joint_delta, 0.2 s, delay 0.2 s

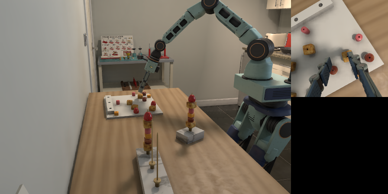R joints 49 46 26 94 -27 22 2, 599 -296 87, 39 -8 -92, -22 -98 0, 44. Torso joints 405. Base. Camera 794 1160 504, -14 -94 -31, -99 15 -1

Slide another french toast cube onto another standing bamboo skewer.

R514514498483500499486500
